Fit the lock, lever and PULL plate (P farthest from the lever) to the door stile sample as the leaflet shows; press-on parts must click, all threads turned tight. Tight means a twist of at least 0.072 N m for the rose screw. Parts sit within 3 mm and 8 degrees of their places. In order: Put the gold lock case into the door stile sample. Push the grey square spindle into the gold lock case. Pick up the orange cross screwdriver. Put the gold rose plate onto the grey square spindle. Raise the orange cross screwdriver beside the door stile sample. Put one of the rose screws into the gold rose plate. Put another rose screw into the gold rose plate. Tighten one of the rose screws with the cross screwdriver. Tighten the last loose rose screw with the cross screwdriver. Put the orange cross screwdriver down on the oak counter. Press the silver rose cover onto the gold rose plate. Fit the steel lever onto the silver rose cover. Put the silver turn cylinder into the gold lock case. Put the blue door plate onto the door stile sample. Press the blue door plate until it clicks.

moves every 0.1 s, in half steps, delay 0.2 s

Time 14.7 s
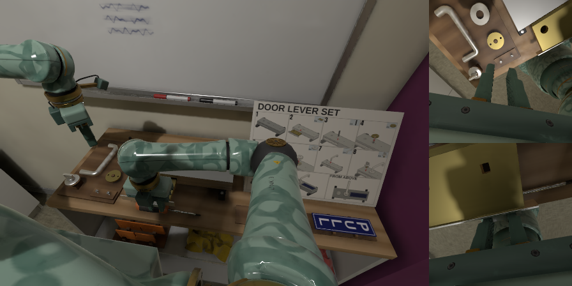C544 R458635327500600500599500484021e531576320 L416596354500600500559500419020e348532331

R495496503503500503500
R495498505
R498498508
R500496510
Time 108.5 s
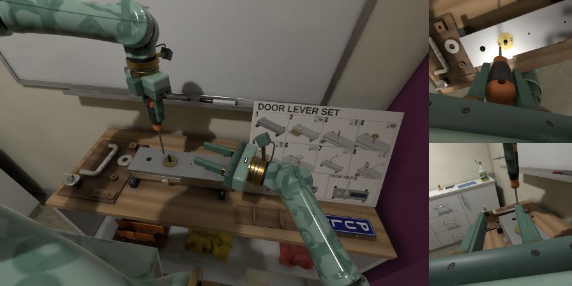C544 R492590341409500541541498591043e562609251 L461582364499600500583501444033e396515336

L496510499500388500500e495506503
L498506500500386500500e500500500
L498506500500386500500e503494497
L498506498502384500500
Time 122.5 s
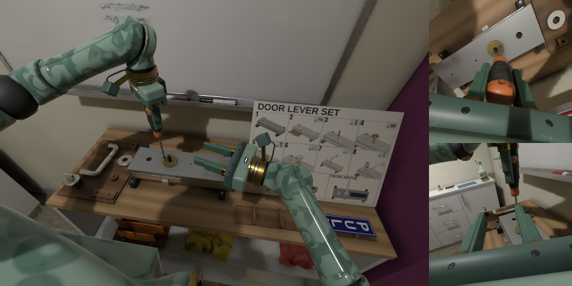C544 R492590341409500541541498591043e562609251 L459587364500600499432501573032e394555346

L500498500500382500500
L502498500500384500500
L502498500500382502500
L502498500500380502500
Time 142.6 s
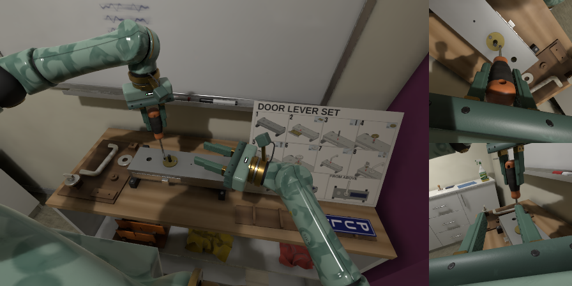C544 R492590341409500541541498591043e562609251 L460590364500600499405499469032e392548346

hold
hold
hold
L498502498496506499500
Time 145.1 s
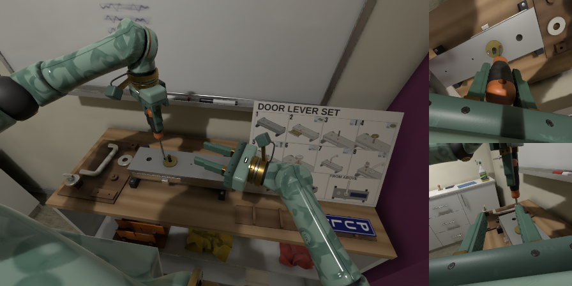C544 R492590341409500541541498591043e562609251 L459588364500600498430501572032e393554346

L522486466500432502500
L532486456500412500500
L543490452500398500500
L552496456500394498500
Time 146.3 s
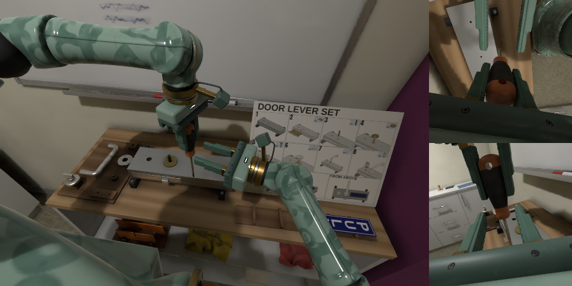C544 R492590341409500541541498591043e562609251 L488585340502600502455503411032e415526337

L525498489500498498500
R500500500500500500460
R498500500500500500460
R498498500500500500465
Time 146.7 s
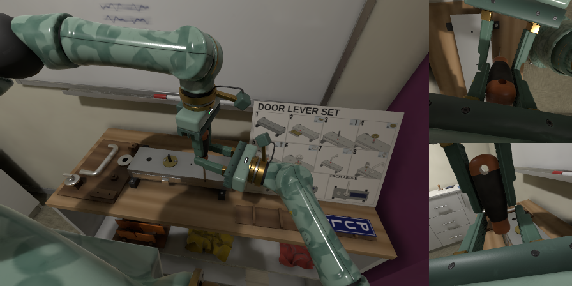C544 R492590341409500541541498591043e562609251 L494585338503600502460503408032e420526335

hold
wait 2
L499500496500500502514
hold
hold
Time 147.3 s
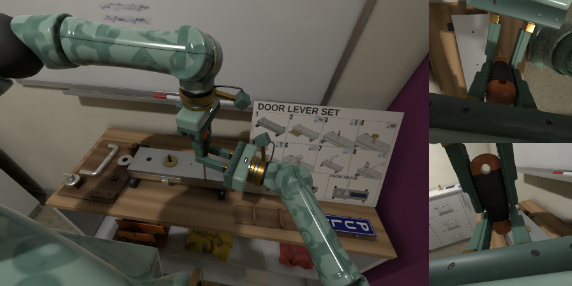C544 R492590341409500541541498591027e562609251 L494585338503600503460504408032e420526335

L498498500
L498486500
L498462500
L491442506
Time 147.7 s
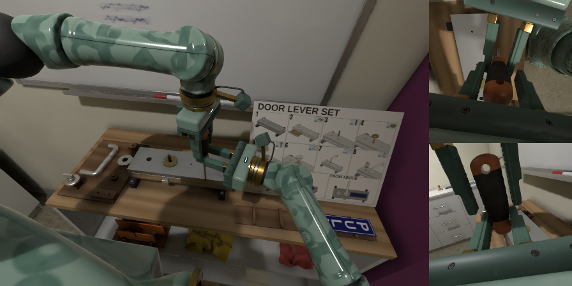C544 R492590341409500541541498591027e562609251 L494585338502600502460503408046e421526335

L472432516
L446448533
L415480551
R497504497499498494500 L397510562498496500503
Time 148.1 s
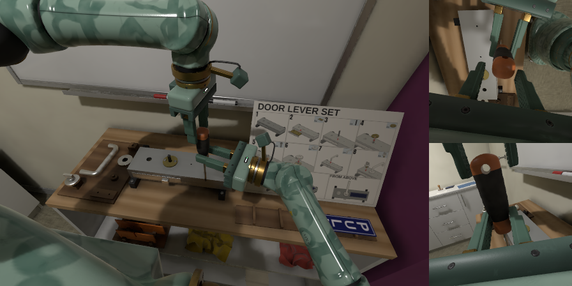C544 R492590341409500541541498591027e562609251 L490573340503600503460504408046e418521333

R491512496495496485500 L392526563498488500500
R484520490492494472500 L395540559500476500500
R477528485488490461500 L401556550500462502500
R475536482486488450500 L404570545498448502504
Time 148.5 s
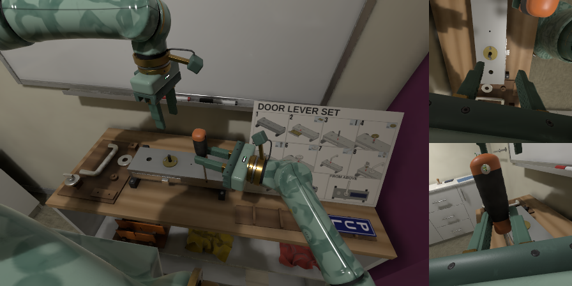C544 R490592340408511538538497592027e566605253 L467577355503600502469503405049e394523340

R475540482485488446500 L410580540498438502500
R477542481483488443500 L414584537498436502504
R480540479483488443500 L415586533498436500500
R477542481484488441500 L415586533498434500503
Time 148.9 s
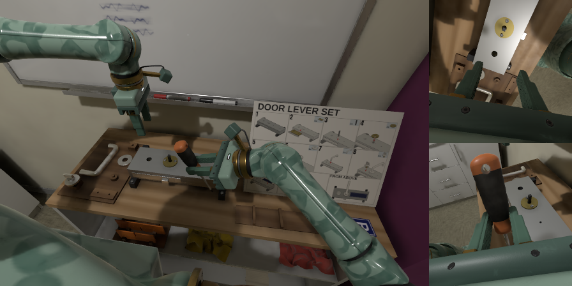C544 R485599337414543528529496596027e572596262 L450591363502600502505502400057e382528342

R471546484484490441500 L415584535498434500500
R463552484486492442500 L417584535498436502503e455530492
R456560485486494442500 L417586533498438500500
R448566485488498440500 L429590528498448500500
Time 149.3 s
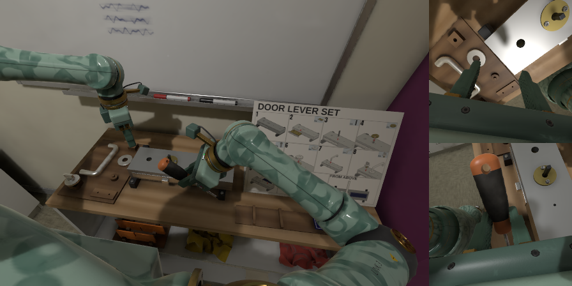C544 R479609333439578514519498598027e570589281 L432610371501600500551500414063e369536342

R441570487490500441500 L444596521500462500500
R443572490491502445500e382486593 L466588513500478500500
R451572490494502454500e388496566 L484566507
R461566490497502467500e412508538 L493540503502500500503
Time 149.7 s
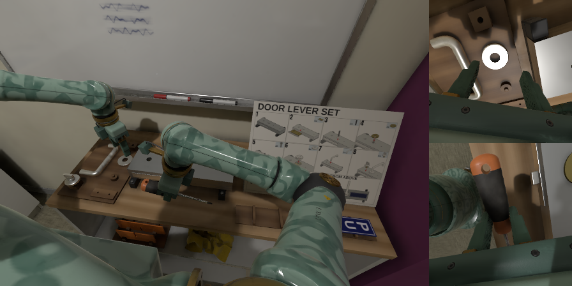C544 R467624331477597505517499599027e552585305 L419630377501600499577499436063e362546341

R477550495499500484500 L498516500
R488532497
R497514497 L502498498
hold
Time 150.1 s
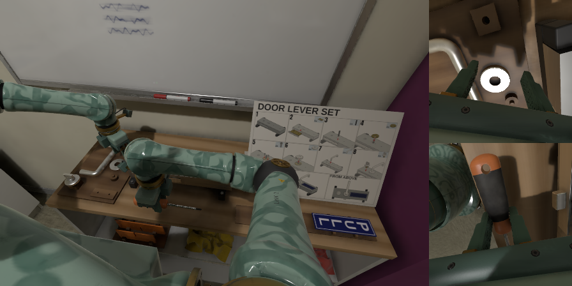C544 R460637329498600502517498599027e534586315 L417637377501600500578499437066e362552341

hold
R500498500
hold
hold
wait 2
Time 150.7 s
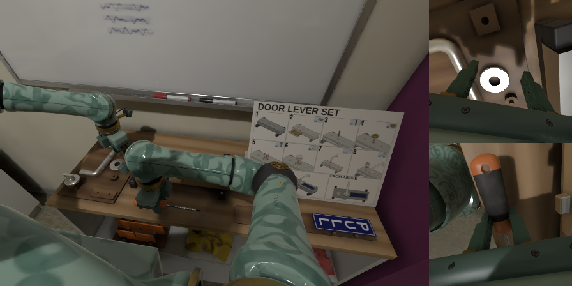C544 R459638330497600502517498599027e533587314 L417637377501600500578499437066e362552341

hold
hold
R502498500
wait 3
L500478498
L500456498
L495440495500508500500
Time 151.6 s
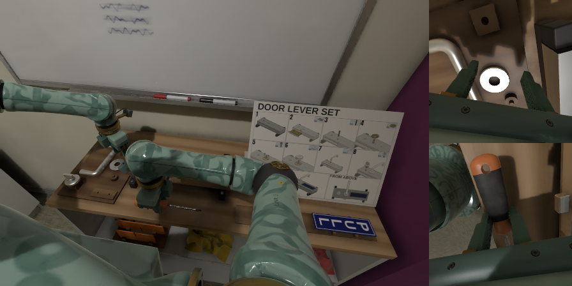C544 R460638330497600502517498599027e533587314 L417637377501600500578499437066e362552341

L492438490500516500500
L486456487500526500500
L483488482500530500500
L482530480500528502500
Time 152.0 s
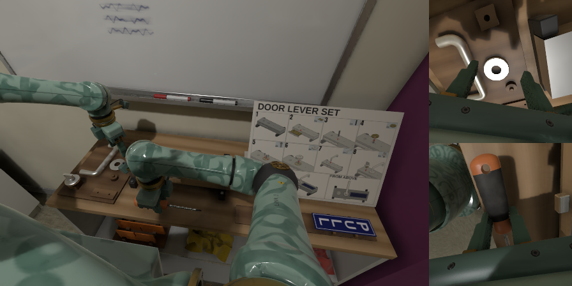C544 R460638330497600502517498599027e533587314 L417626377501600500574499433066e359546340

L483560482500520502500
L488562487
L493546492e500520500
L497524497
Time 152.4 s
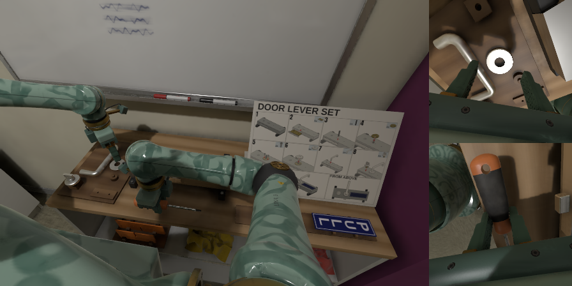C544 R460638330497600502517498599027e533587314 L413632373500600500559500419066e355551338

hold
hold
hold
R500514498500502498500 L500510498500502500500
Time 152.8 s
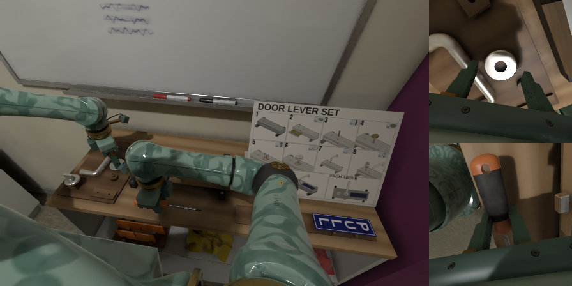C544 R460638330497600502517498599027e533587314 L412637372500600500559500419066e356552338

R500528500499502496500 L500524498500504500500
R500530500 L500528498
R500520500 L500524500
R500510498
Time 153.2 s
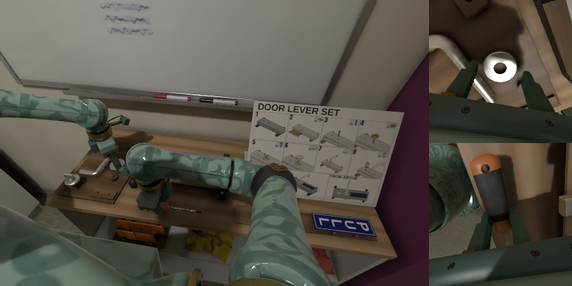C544 R460642330499600501518499598027e532590313 L412640372500600500558500418066e356554339

L500504500
hold
hold
R500500500500500500515 L500498498500500500460
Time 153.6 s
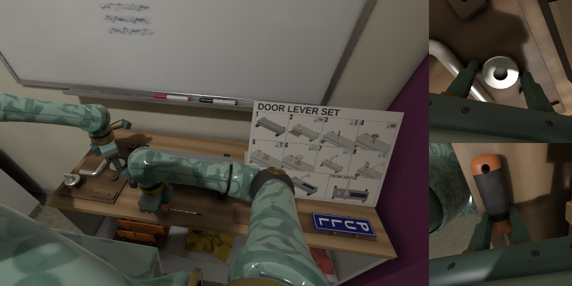C544 R460644330499600502518499598027e532591313 L412643372500600500558500418066e357556339

L500498498500500500460
L498498498500500500460
R500498498 L498498500500500500490
L500498500500500500490
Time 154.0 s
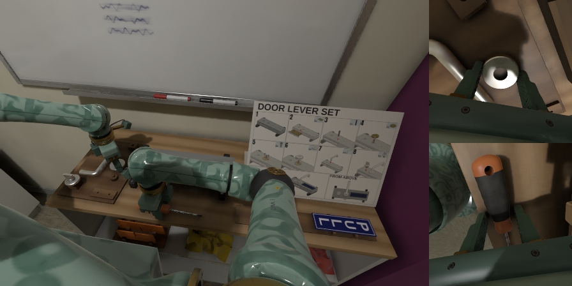C544 R460644330499600501518499598042e532591313 L412643372500600500558499418053e357556339

L500500500500500500490
L500500498
hold
hold
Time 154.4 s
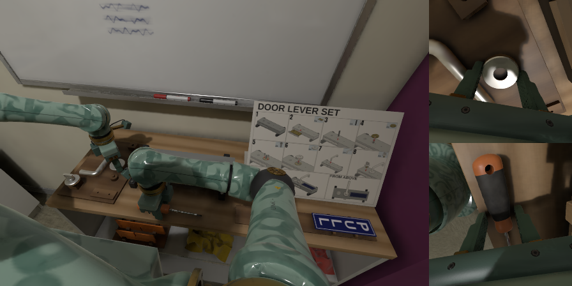C544 R460644330499600502518499598042e532591313 L412643372500600500558499418053e357556339

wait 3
R500496500 L500494500
R500476500 L504474499
R504452499 L509448498
R526436495 L517420496
R553436493500500500503e551458501 L530404494
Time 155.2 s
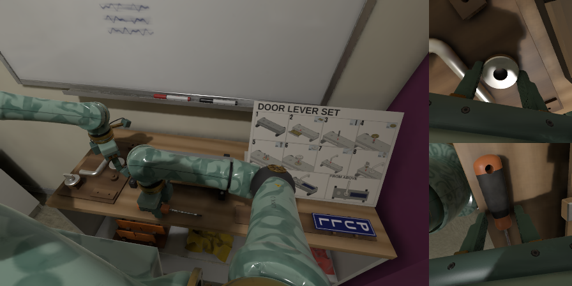C544 R460640330499600502518499598042e532589314 L413640372500600500558499418053e356555339

R582458491e576472479 L549402492500496500500
R601482489e592486460 L570414488500492500500
R611496489e598494445 L591444485500486500500e572456519
R609498488498498498504e591494436 L606476482498480502500
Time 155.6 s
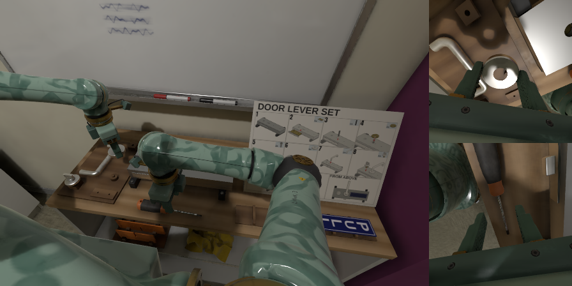C544 R476630328499600502518498598045e548581310 L422618370501600500560500420053e360541340

R611500487 L612492483500478500500
R611500489 L612498481500478500500
R609498488 L610500481500480498500
R609498488500500500503 L606502484500482498500
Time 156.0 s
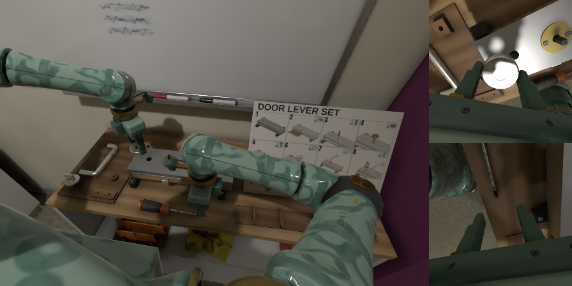C544 R496630326499600501517499599049e562579299 L442615367499600500570500429053e376537343

R607498488 L583506487
R607498488 L557508490502496500500
R609498488498500498500 L528506494
R609498488498500498504 L509502498
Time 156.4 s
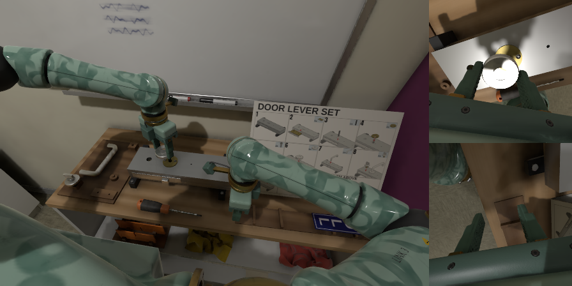C544 R519630323499600502517499599052e577575280 L462616363499600499577500436053e395538344

R606498490 L500500500500500498500
R608498490
R609498488
R609496488500498498504
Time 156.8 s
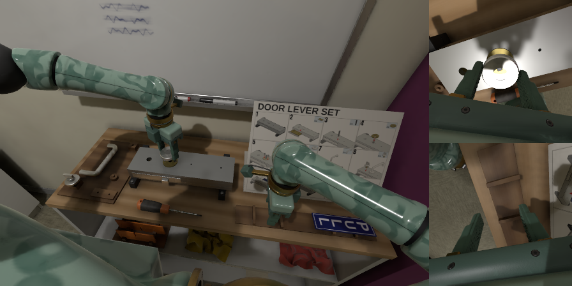C544 R543630321500600501517499599056e585567263 L464617363500600500578500437053e399538344

R608496490
R608498490
R608500490
R606502490
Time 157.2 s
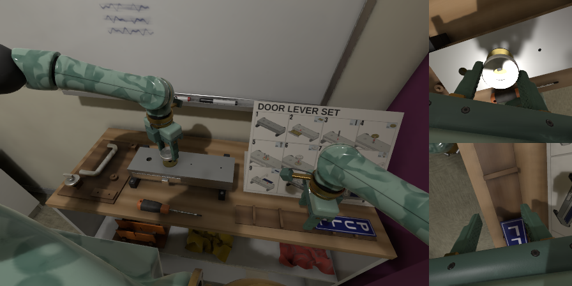C544 R566629318500600501516499599060e587559250 L464617363500600500577500437053e399539344

R603510489
R594518491500500498503
R573524493
R548522496
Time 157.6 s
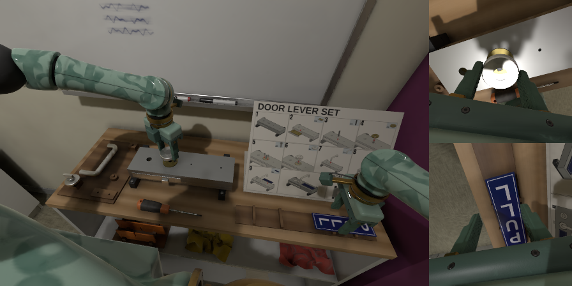C544 R589631316500600501516499599060e587555245 L464617363500600500577500437053e399539344

R525512497
hold
hold
hold
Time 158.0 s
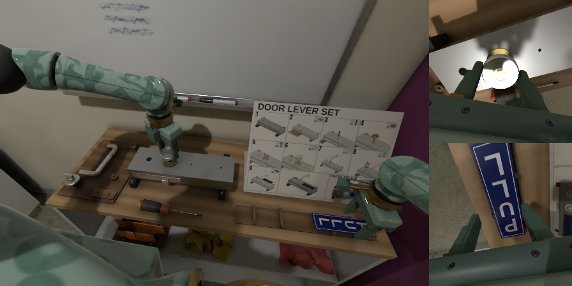C544 R598635315500600501516499599063e587556245 L464617363500600500577500437053e399539344

hold
hold
L498516500
L498534500498500500500
R500500500 L500542500
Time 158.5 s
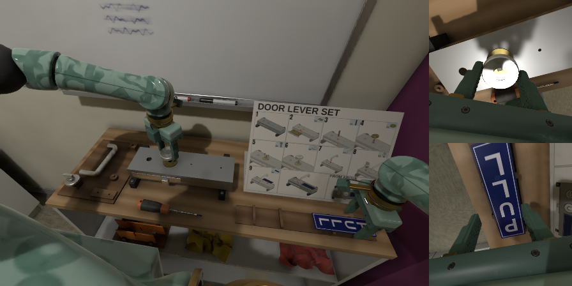C544 R598635315501600501516499599063e587556245 L464617363500600500577500437053e399539344

L500540500
L500532500
L498524498
L498518500
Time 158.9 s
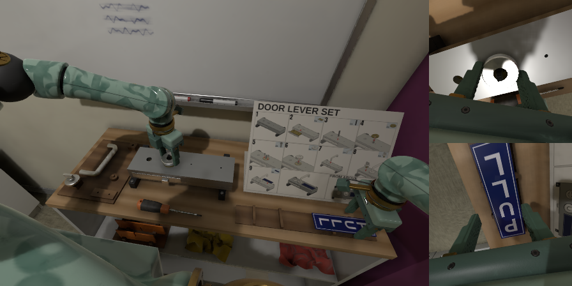C544 R598635315501600501516499599063e587556245 L464625363500600499577500437053e400544345

L498516500
L498506500
L498498500
L500496500
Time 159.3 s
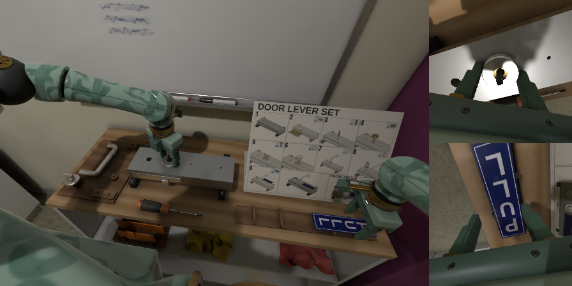C544 R598635314501600501516499599063e587556245 L464626363500600500577500437053e400545345

hold
hold
hold
L500496500500500500512
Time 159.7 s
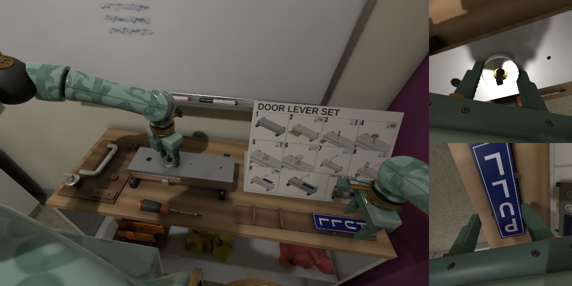C544 R598635315501600501516499599063e587556245 L464626363500600499577500437053e400545345

hold
hold
hold
L498496498
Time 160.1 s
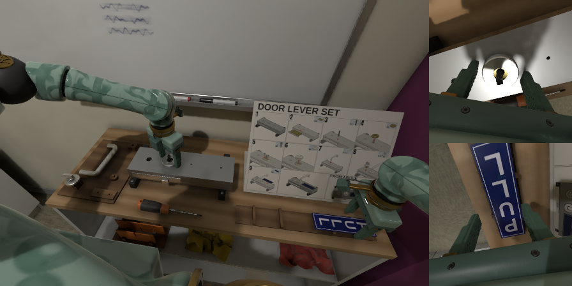C544 R598635315501600501516499599063e587556245 L464626363500600499577500437065e400545345

L498476498
L494456499500498500494
L465452503502492502500e470456496
L431462506503486505489
L405484506503480507500
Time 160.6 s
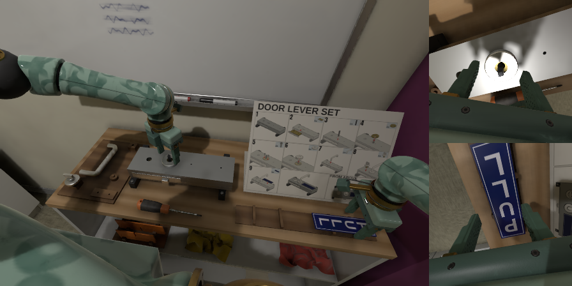C544 R598635315501600501516499599063e587556245 L462619363499600500579501439059e397539345

L390504507502476509493
L388514509502476509500
L386514508502474509492
L386514506504474509500
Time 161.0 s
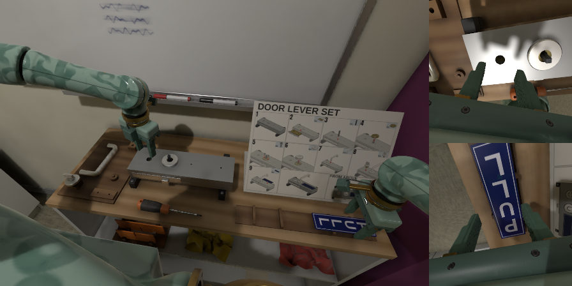C544 R598635315501600501516499599063e587556245 L440618366494600502587506452045e381534343

L386514506504476509494
L388516507502476509500
L390520507502476509496e425520476
L407540507503482507500e440540483
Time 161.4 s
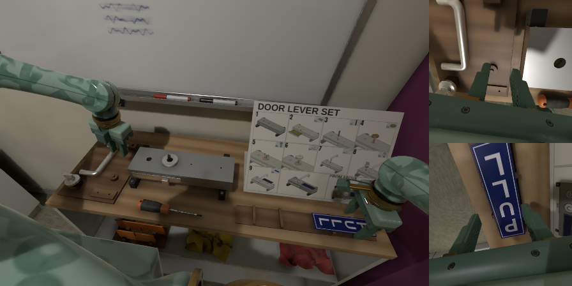C544 R598635315501600501516499599063e587556245 L419621367489599503594512467031e368533341

L428562503503486507500e452556488
L458562503e476554497
L481548502
L494528499
